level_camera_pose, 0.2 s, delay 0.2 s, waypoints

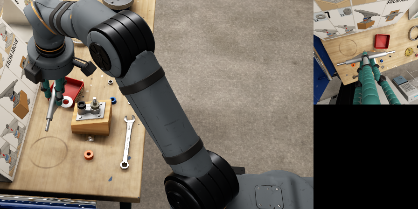R -210 913 766, -8 99 15, -45 -17 88, 25. Camera 1076, 4 77 63, 100 -5 0
R447728442492599515455483588025

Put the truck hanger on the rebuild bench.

R440753440484593532459464584001
